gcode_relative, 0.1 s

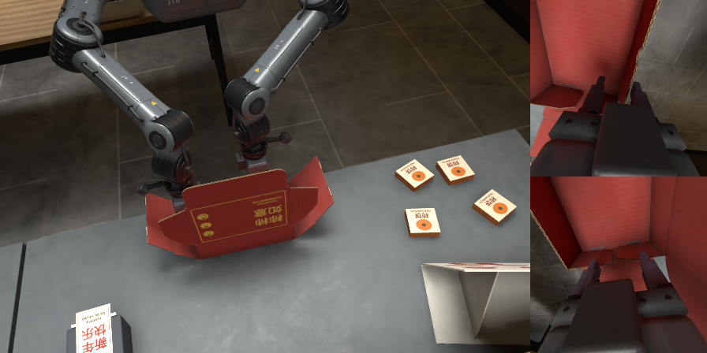R 613 -145 935, 1 0 -100, 100 0 1, 73. L 538 38 921, 0 -3 -100, -100 -1 0, 48. Base. Camera 1281 -35 1861, -62 8 -78, 22 97 -8

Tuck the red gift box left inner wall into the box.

T1 G91 G1 X0.0 Y0.0 Z0.0 A0.0 B0.0 C0.0 S73.8
T2 G91 G1 X1.0 Y2.5 Z16.2 A-0.1 B0.3 C2.4 S76.4
